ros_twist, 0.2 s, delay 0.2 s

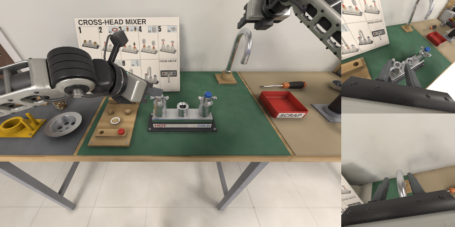R 710 -289 263, 84 -2 -55, -2 -100 0, 50. L 472 43 157, 61 -53 -59, -65 -76 0, 36. Base. Head -1 44. Camera 122 -1 397, 72 -1 -69, -2 -100 0

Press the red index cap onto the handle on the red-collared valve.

right_twist: {linear: {x: 0.000, y: 0.000, z: 0.000}, angular: {x: 0.00, y: 0.00, z: 0.00}}
right_gripper: {position: 0.050}
left_twist: {linear: {x: -0.098, y: 0.181, z: -0.119}, angular: {x: 0.00, y: -0.01, z: 0.25}}
left_gripper: {position: 0.036}
cmd_vel: {linear: {x: 0.000, y: 0.000}, angular: {z: 0.00}}
head: {pan: 0.00, tilt: 0.00}
